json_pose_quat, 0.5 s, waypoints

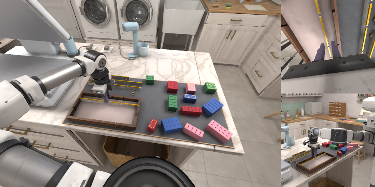R 635 240 943, 1 0 -100, 100 0 1, 22. Base. Head 9 49. Camera 247 12 1451, 65 10 -75, 15 -99 0
{"arm": {"position": [0.635, 0.240, 0.943], "rotation": [0.004, 0.709, 0.706, 0.002], "gripper": 0.022}, "base": [0.000, 0.000, 0.000], "head": [0.150, 0.849]}

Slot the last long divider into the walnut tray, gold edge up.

{"arm": {"position": [0.763, 0.244, 0.944], "rotation": [0.003, 0.708, 0.706, 0.002]}}
